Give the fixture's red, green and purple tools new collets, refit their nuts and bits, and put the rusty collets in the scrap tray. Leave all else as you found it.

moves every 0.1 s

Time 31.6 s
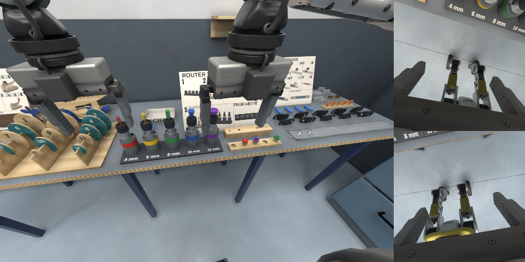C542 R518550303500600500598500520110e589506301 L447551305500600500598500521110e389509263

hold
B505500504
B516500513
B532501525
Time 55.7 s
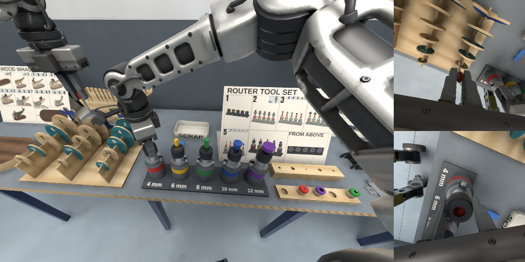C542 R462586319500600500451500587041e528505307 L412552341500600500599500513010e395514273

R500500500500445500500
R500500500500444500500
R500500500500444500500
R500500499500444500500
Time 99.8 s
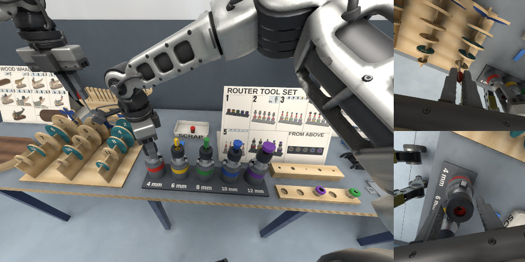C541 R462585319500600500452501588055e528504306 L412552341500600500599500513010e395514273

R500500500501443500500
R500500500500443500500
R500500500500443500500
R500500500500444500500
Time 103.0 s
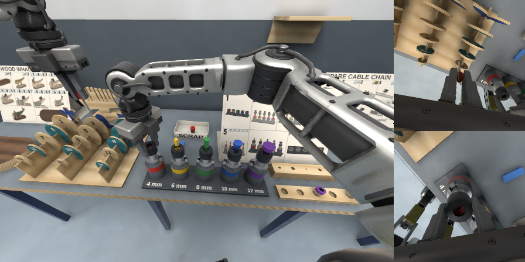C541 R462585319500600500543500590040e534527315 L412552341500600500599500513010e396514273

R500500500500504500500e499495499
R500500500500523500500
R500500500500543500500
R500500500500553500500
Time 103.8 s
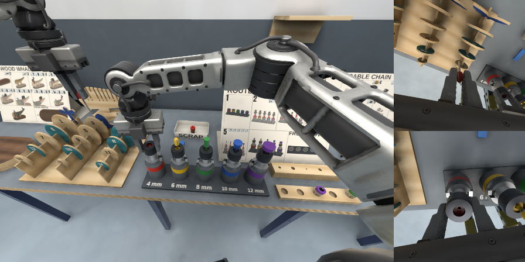C541 R462585319500600500600500509040e534524315 L412551341500600500599500513010e396514273

R501500500500556500500
R501500500500556500500e499491498
R501500500500556500500
R501500500500556500500
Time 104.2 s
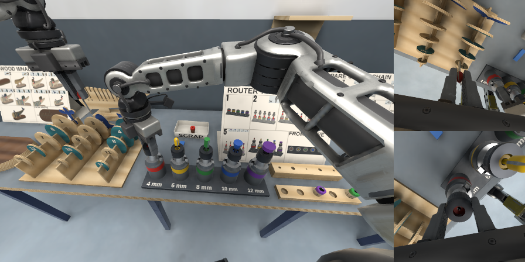C542 R462585319499600500567501426040e534520314 L412551341500600500599500513010e396514273

R501500500499556500500
R501500500499556500500
R501500500500556499500e497489496
R501500500500555499500
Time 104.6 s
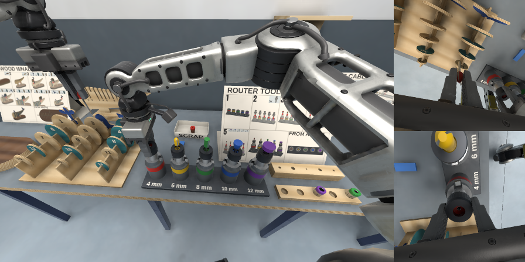C542 R462585319499600500492500400040e533517313 L412552341500600500599500513010e396514273

R501500500500555500500
R501500500500556500500
R501500499500556500500
R501500499499556499500
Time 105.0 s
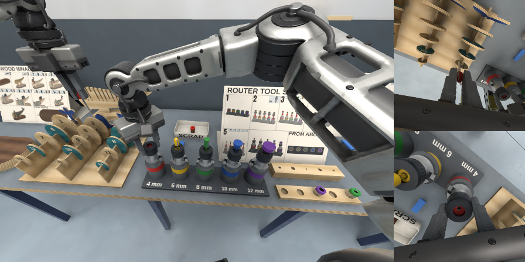C542 R462585319499600500422500438040e532514312 L412552341500600500599500513010e396514273

R501500499499556500500
R501500499500556500500e495487494
R500500499500556500500
R500500499500556499500
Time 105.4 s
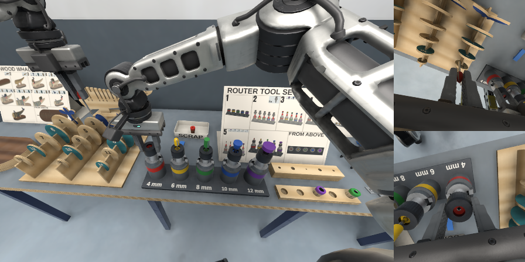C542 R462586319500600500401500515040e531509309 L412552341500600500599500513010e396514273

R500500499499555500500
R500500499500555500500
R500499499500556500500
R500499500500556500500
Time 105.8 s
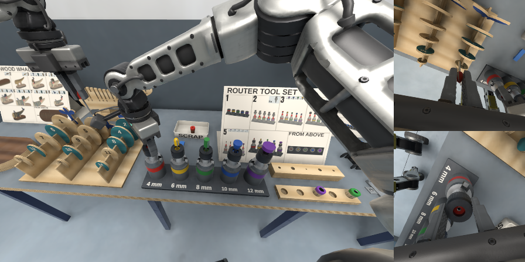C542 R462586319500600500435500576040e528505307 L412552341500600500599500513010e395514273

R500499500500552500500
R500499500500533500500
hold
R500499500500502500500
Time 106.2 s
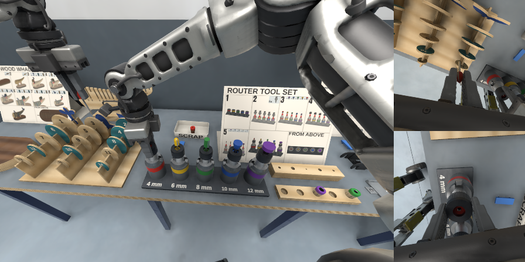C542 R462586319500600500490500599040e527502304 L412552341500600500599500513010e396514273

hold
R500499500500500500515
hold
hold
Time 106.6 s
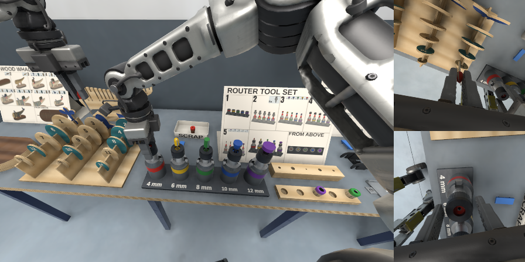C541 R462585319500600500490500599055e527502305 L412552341500600500599500513010e395514273

hold
R500500500500496500500
R500500500500477500500
R501501499500456500500
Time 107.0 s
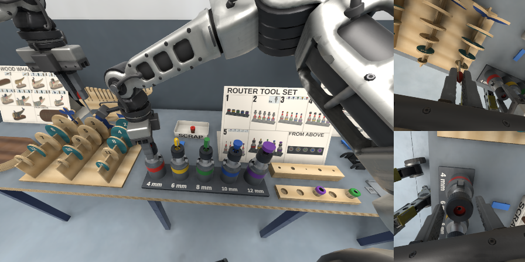C541 R462585319500600500468500595055e528503305 L412552341500600500599500513010e396514273

R501501500501445500500
R500500500501443500500
R500500500500443500500
R500500500500444500500
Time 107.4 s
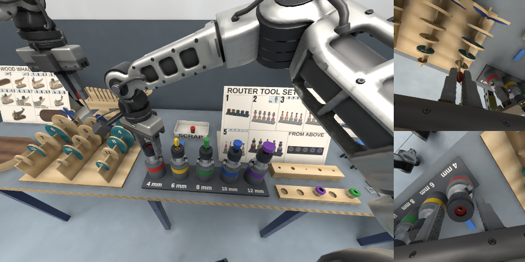C541 R462585319500600500408500540055e530508309 L412552341500600500599500513010e396514273

R500500500500444500500e503508504
R500500500500443500500
R500500500501443500500
R500500500501443500500
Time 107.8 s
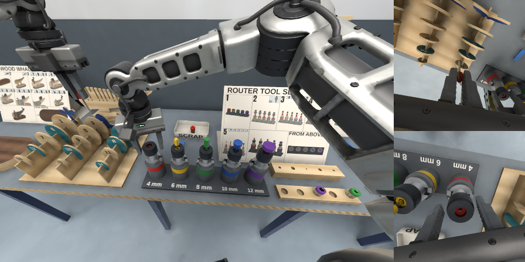C542 R462585319500600500409500459055e532512311 L412551341500600500599500513010e396514273

R500500500500443500500
R500500500500443500500
R500500500500443500500
R500500500500443500500
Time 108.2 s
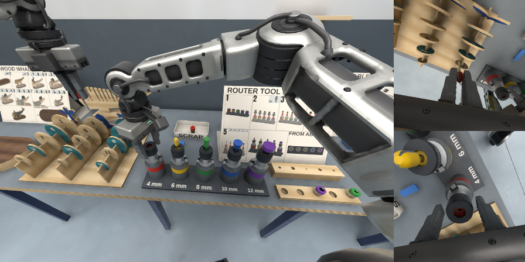C542 R462585319500600500460500408055e533516313 L412551341500600500599500513010e396514273

R500500500500444500500
R500501500501443500500
R500500500501443500500e501503501
R500500500500443500500
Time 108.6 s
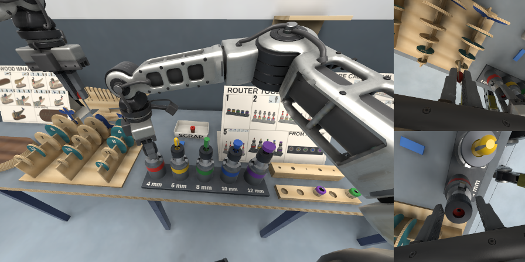C542 R462585319500600500551500414055e534519314 L412551341500600500599500513010e396514273

R499500500500443500500
R500500500500443500500
R500500500500443500500
R500500500500443500500
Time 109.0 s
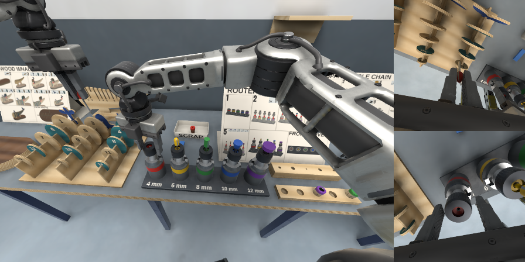C542 R462585319499600500595500470055e534523315 L412551341500600500599500513010e396514273

R500500500501444499500
R500500500501444500500
R500500500500443500500
R500500500500444500500
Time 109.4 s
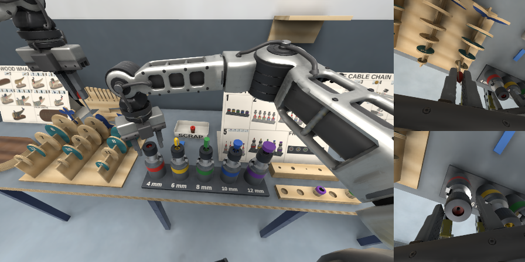C542 R462585319500600500581500559055e534525315 L412551341500600500599500513010e396514273

R500500500500449500500
R500500500500458499500e499501500
R500500500500475499500
R500500499500491500500
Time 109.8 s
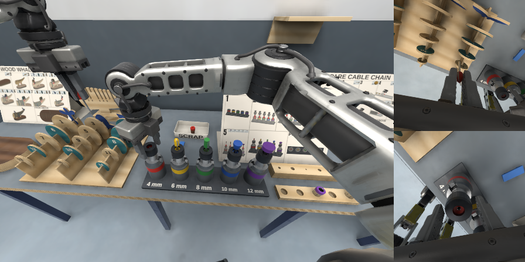C541 R462586319500600500542500591055e534527315 L412552341500600500599500513010e395514273

hold
R500500500500500500460
R500500500500500500460
R500500500500500500460
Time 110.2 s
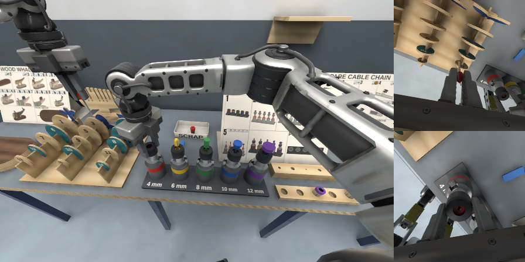C542 R462586319500600500542500591041e534527315 L412552341500600500599500513010e395514273

R500500500500501500490
R500500500500504500490
R500500500500523500490
R500500500500543500500
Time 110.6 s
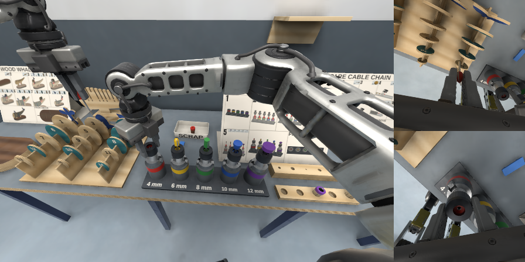C542 R462586319500600500562500579041e534527315 L412552341500600500599500513010e395514273

R500500501500554500500
R500500501500556500500e500492498
R500500501500556500500
R501500501500556500500
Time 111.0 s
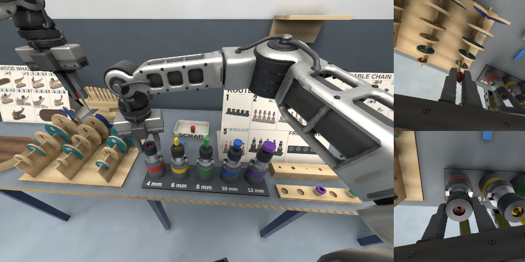C542 R462585319500600500600500510041e534523315 L412551341500600500599500513010e396514273

R501500501500556500500
R501500501500556500500
R501500501500556500500
R502500501500556499500
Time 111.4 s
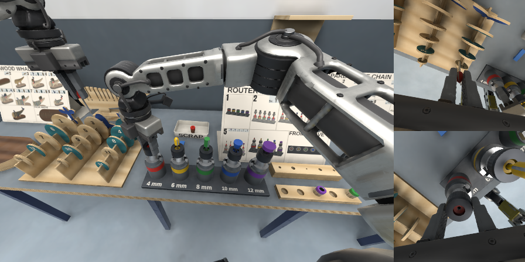C542 R462585319499600500575501434041e534521314 L412551341500600500599500513010e396514273

R502501501500556499500
R502501501500556499500e499492498
R502501500500556500500
R502501500499556500500
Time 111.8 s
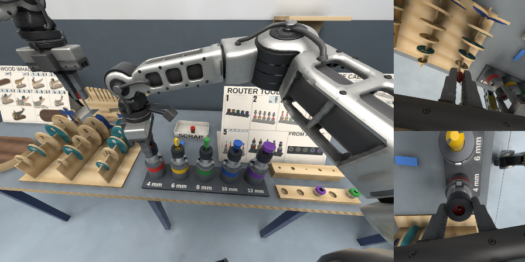C541 R462585319499600501513501401041e533519314 L412552341500600500599500513010e396514273

R502501500499556500500e498490497
R502501499499556499500
R502501499499556499500
R502501499500556499500
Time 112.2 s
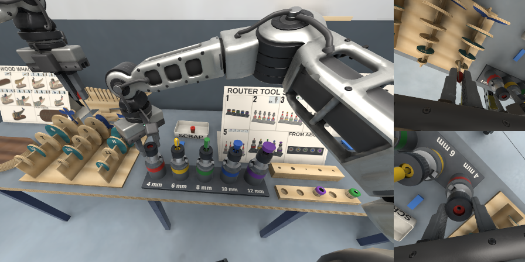C542 R462586319499600500428500430041e533515312 L412552341500600500599500513010e396514273

R501501499500556499500
R501501499500555499500
R501501499500555500500
R501501499500556500500
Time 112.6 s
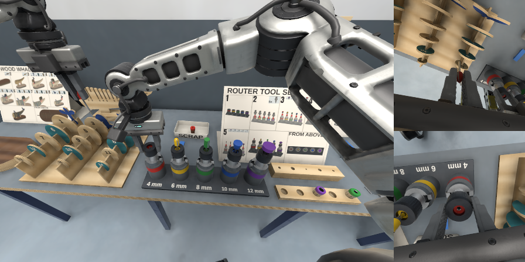C542 R462586319499600501400499504041e532512311 L412552341500600500599500513010e395514273

R501501499499556500500e495487493
R501501499499556499500
R500501498500556499500
R500501498500556500500
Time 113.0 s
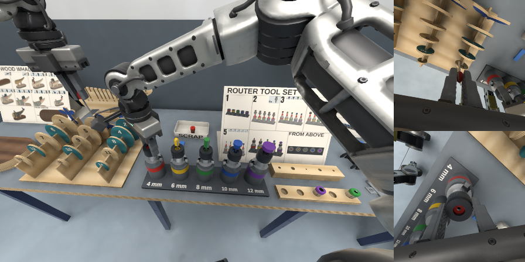C542 R462586319500600500435500576041e529506308 L412552341500600500599500513010e395514273

R500501499500555500500
R500501499499552500500
R500501499500533500500
R500500499500512500500
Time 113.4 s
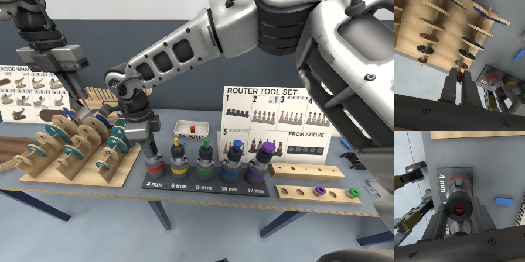C542 R462586319500600500488500599041e527502305 L412552341500600500599500513010e395514273

R500500499500502500500
hold
hold
R500500500500500500513
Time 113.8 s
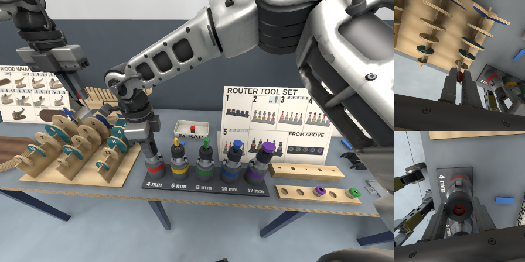C542 R462586319500600500490500600041e527502305 L412552341500600500599500513010e395514273

hold
hold
R500500500
R500500500500495500500
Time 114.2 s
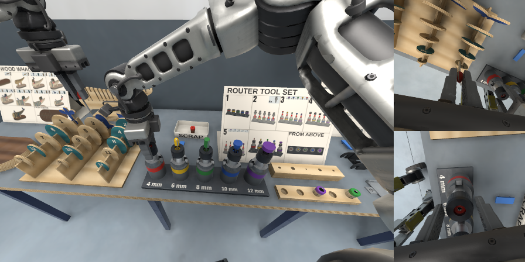C542 R462586319500600500489500599054e527502305 L412552341500600500599500513010e395514273

R500500500500476500500
R500500500500456500500
R500500500500446500500
R500500501500443500500
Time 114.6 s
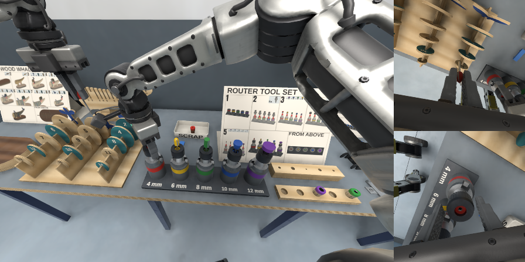C542 R462586319500600500432500574054e529506307 L412552341500600500599500513010e395514273

R500500500500443500500
R500500500500443500500
R500500500500443500500
R500500500500443500500
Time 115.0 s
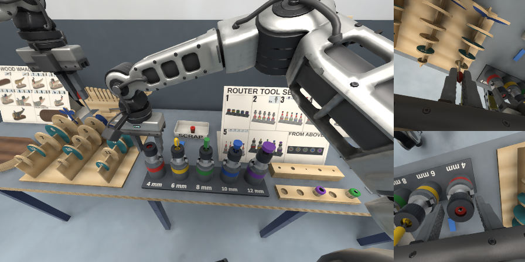C542 R462586319500600500400500509054e531511310 L412552341500600500599500513010e395514273

R500500500501443500500
R500500500501443500500
R500501500500444500500
R500500500500444500500e502507503
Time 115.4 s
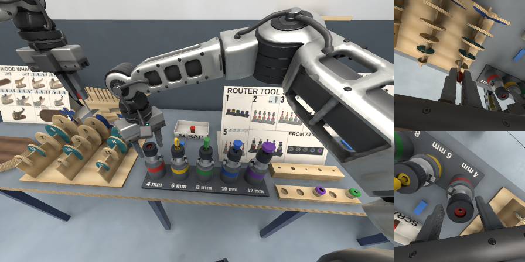C542 R462586319500600500434500425054e533515312 L412552341500600500599500513010e395514273

R499500500500443500500
R500500500500443500500
R500500500500443500500
R500500500500443500500
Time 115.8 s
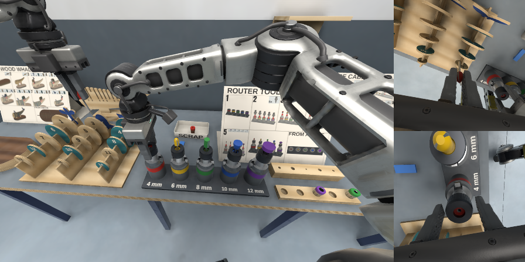C542 R462586319500600500512500401054e533519313 L412552341500600500599500513010e395514273

R500500500500443500500
R500501500500443500500
R500500500500443500500
R500500500500443500500e500504501
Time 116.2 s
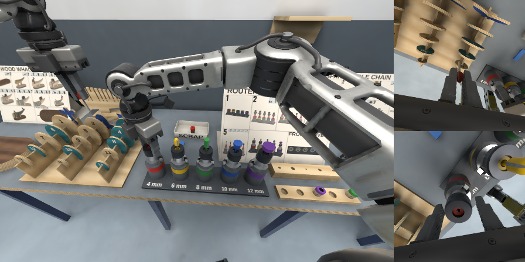C542 R462586319500600500582500442054e534523314 L412552341500600500599500513010e395514273

R500500500500443500500
R500500500500443500500
R500500500500444500500
R500500500501444500500
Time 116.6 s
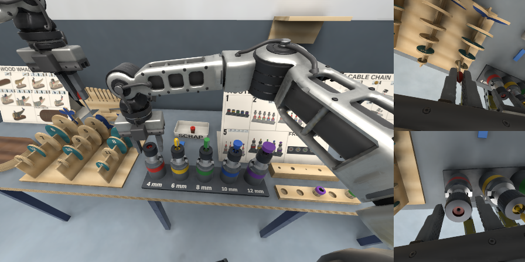C542 R462586319500600500598500521054e534525315 L412552341500600500599500513010e395514273

R500500500501443500500
R500500500500444500500
R500500500500449500500
R500500500500457500500
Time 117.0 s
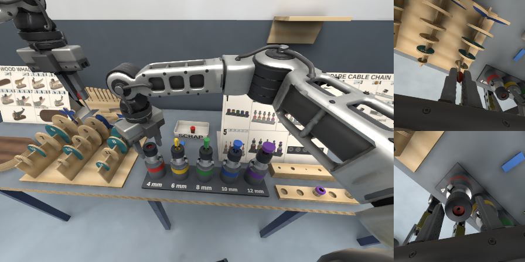C542 R462586319500600500555500584054e534527315 L412552341500600500599500513010e395514273

R500500500500475500500
R500500500500491500500
hold
R500500500500500500460
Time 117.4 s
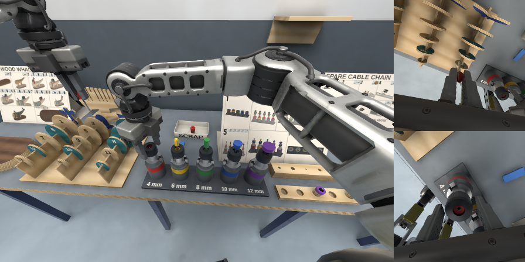C542 R462586319500600500541501591053e534528315 L412552341500600500599500513010e395514273

R500500500500500500460
R500500500500500500460
hold
R500500500500504500500
R500500500500522500500
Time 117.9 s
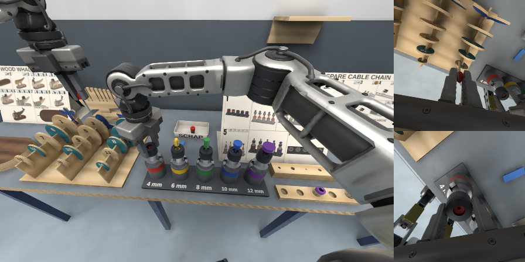C542 R462586319500600500543501590041e534528315 L412552341500600500599500513010e395514273

R500500500500542500500e499494499
R500501500500552500500
R500501501500554500500
R501501501500554500500
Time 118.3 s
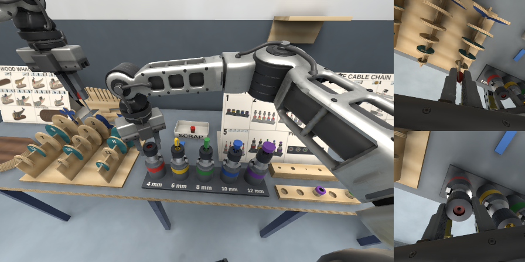C541 R462586319500600500591500542041e534525315 L412552341500600500599500513010e396514273

R501501501500554500500
R501501501500554500500e499492498
R501501501499554500500
R501501501499554500500
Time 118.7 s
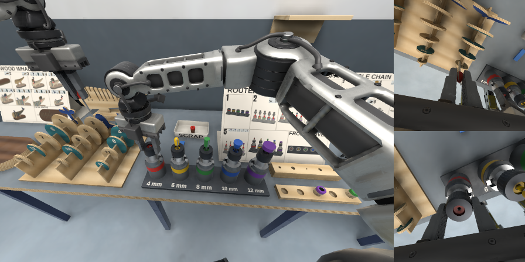C541 R462585319499600500594501465041e534522315 L412551341500600500599500513010e396514273

R502501501500554499500
R502501500500554499500
R502501500500554499500
R502501500499554500500
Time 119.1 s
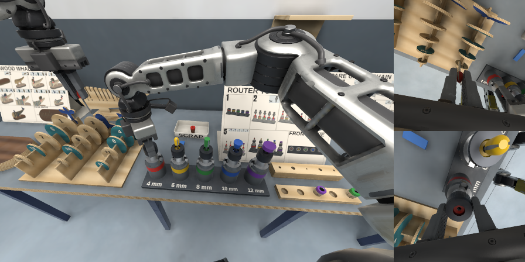C542 R462585319499600500541501409041e534520314 L412551341500600500599500513010e396514273

R502501500499554500500
R502501500499553499500
R502501499499553499500e497490497
R502501499499554499500
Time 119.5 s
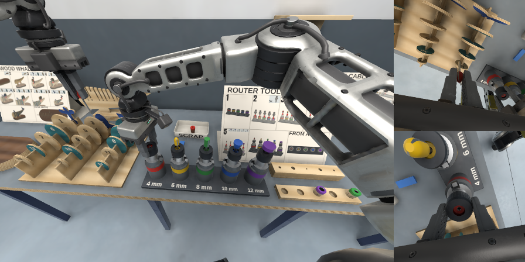C542 R462585319499600500474500403041e533517313 L412551341500600500599500513010e396514273

R502501499499554499500
R502501499499554499500
R502501498499554499500
R501501498500554499500
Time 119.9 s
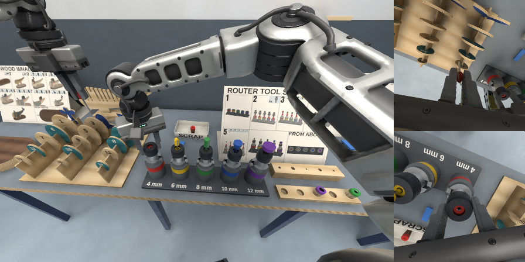C542 R462586319499600500409499460041e532514312 L412552341500600500599500513010e396514273

R501501498500553499500
R501501498499553500500e496488494
R501501498499554500500
R501501498499554500500
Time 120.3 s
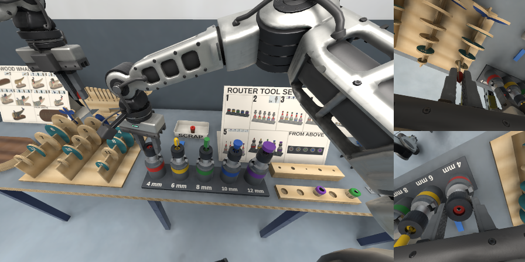C542 R462586319500600500407500536041e531509309 L412552341500600500599500513010e396514273

R500501498499554500500
R500501499499553500500
R500501499500550500500
R500501499500533499500
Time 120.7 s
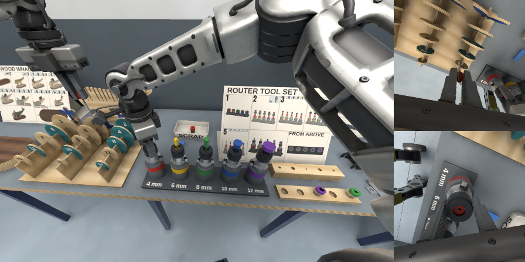C542 R462586319500600500457499590041e529505307 L412551341500600500599500513010e396514273

R501501499499514499500
hold
R501500500500502500500
hold
hold
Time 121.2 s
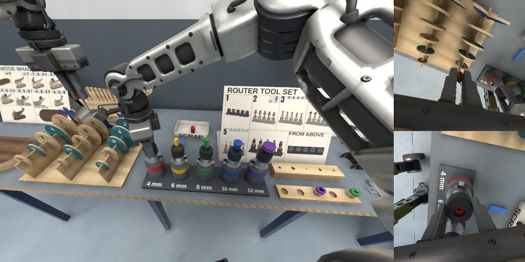C542 R462586319500600500467500595041e528504306 L412552341500600500599500513010e396514273

R501500499500515500500
R501500499500527500500
R500500499499522500500
hold
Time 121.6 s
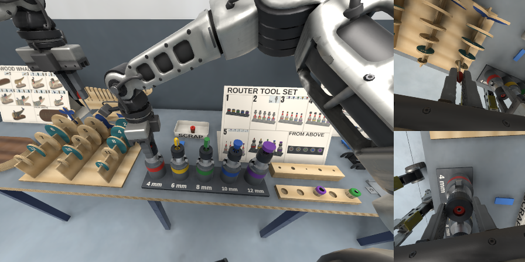C542 R462586319500600500491500600042e527503305 L412552341500600500599500513010e396514273

hold
R501500499500501500515
hold
R500500500
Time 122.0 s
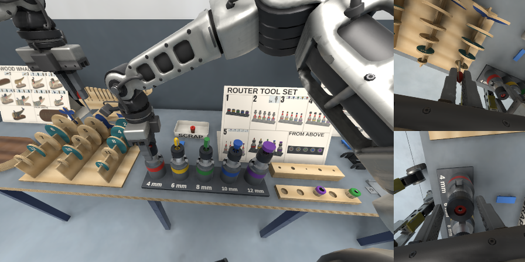C542 R463586319500600500492500600056e527503305 L412552341500600500599500513010e396514273

hold
R500498501
R500486500
R501472500
